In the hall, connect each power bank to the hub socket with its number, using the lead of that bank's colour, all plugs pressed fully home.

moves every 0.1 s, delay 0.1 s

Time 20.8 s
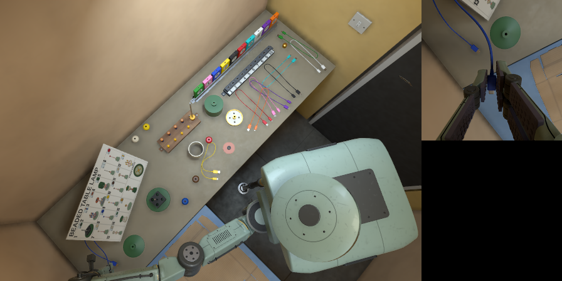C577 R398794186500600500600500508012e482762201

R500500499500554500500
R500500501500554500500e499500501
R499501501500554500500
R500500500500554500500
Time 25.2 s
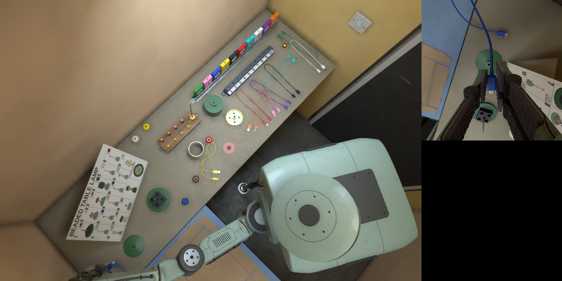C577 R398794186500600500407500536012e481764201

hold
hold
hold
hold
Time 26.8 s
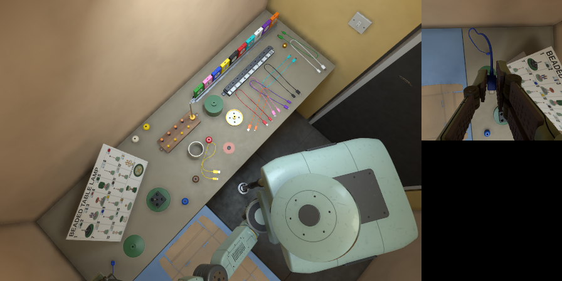C577 R412744187458590488440483578012e504749186

R534475516495514510500e534501473
R537482519495513510500
R540487522495513510500
R540491522495513509500
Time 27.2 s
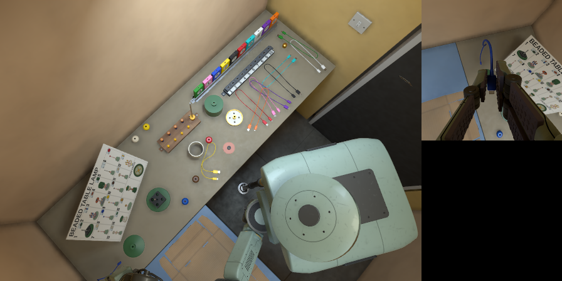C577 R428735194442581491460482590012e519751173

R541493523495514509500e528511478
R541494523495514508500e527512481
R541495523495514508500
R541495524495514509500
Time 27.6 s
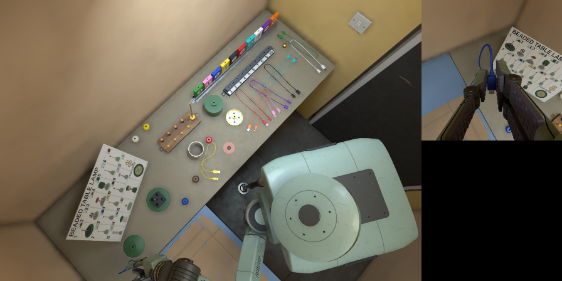C577 R447731204429570497482486597012e530757164

R540496524495513509500
R540497524495513509500e513514489
R540497524495514509500e512514490
R539496522495514508500e508512492
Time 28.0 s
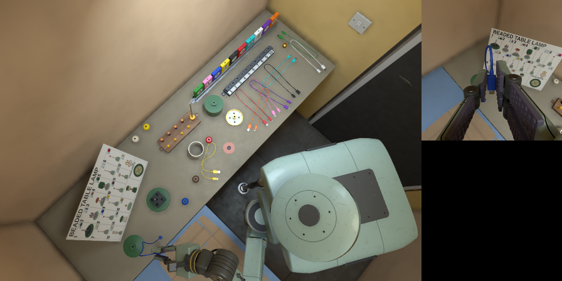C577 R465729215419558506503494600012e537764159

R532497518496511507500
R522498514497508505500
R511500508
R503501503500502500500
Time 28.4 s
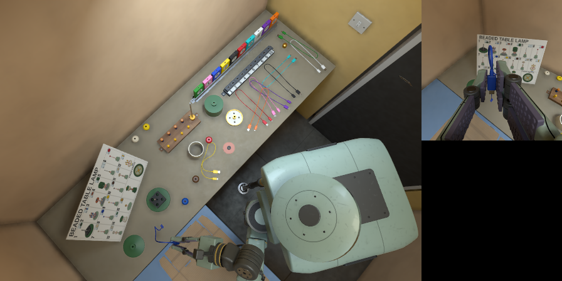C577 R475728221415552513515500599012e538767157

hold
hold
hold
hold
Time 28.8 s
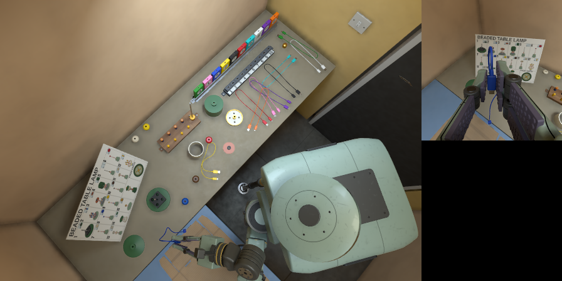C577 R475728221416552514516500599012e538767157

hold
hold
hold
hold
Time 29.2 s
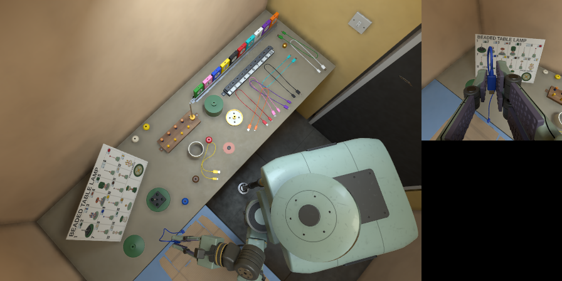C577 R475728221416552514516500599012e538767157

hold
hold
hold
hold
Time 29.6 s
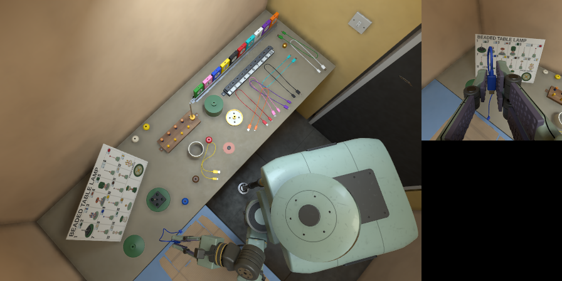C577 R475728221416552514516500599012e538767157

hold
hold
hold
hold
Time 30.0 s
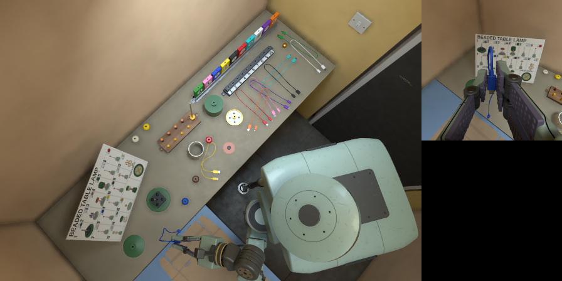C577 R475728221416552514516500599012e538767157

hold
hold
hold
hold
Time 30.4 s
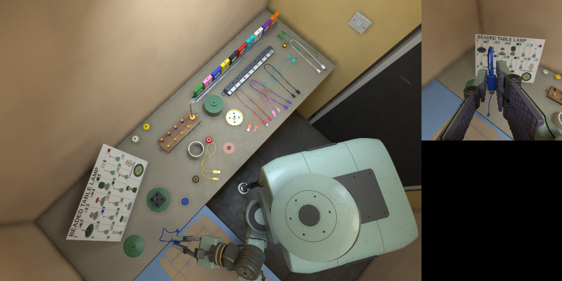C577 R475728221416552514516500599012e538767157

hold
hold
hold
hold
